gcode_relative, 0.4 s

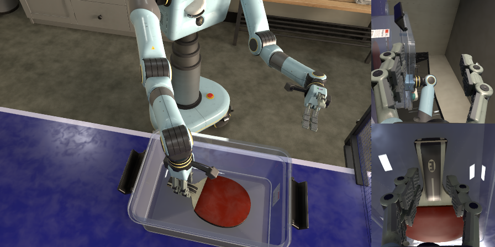R 700 -459 22, 10 6 -99, -57 82 -1, 36. L 771 -36 146, 58 -76 28, -11 27 96, 70. Camera 1049 -696 885, -51 34 -79, 55 84 1

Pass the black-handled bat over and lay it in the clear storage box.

T1 G91 G1 X-0.2 Y0.5 Z7.4 A0.0 B0.0 C0.0 S43.6
